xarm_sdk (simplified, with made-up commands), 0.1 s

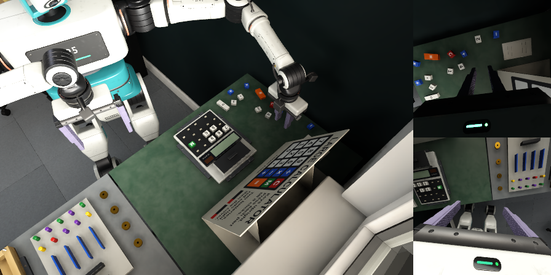R 373 8 254, 0 0 -100, 0 -100 0, 128. L 450 586 70, -4 14 -99, 98 22 -1, 35. Base. Camera 874 121 905, -49 19 -85, 41 91 -3
right.set_servo_cartesian([372.6, 7.6, 254.2, -180.0, 0.0, 0.0])
right.set_gripper_position(850)
left.set_servo_cartesian([450.2, 585.7, 70.5, -179.7, -8.5, 102.5])
left.set_gripper_position(233)
base.move(0.0, 0.0, 0.0)

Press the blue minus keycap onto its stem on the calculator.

right.set_servo_cartesian([372.6, 7.7, 254.3, -180.0, 0.0, 0.0])
left.set_servo_cartesian([468.6, 641.8, 69.3, -179.9, -14.3, 101.6])
